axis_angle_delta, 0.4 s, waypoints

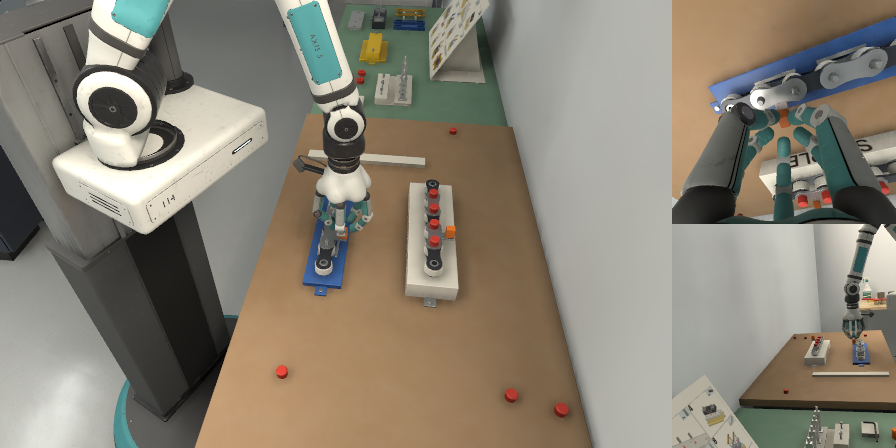R 338 218 937, 0 1 -100, 74 67 0, 26, tips 0 -21 146, 20 -6 146, 12 16 146, -13 17 147, -20 -7 147. Base. Camera 711 -401 1620, -39 61 -69, 85 53 0

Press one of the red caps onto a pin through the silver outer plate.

position: 13.3 -4.5 0.5; rotation: -0.04 0.04 -1.00 9.5; gripper: 3.1; thumb: 0.0 -0.1 0.0; index: 0.2 -0.1 0.1; middle: 0.1 0.2 0.0; ring: -0.1 0.2 0.0; little: -0.2 -0.1 0.0
base: 0.0 0.0 0.0
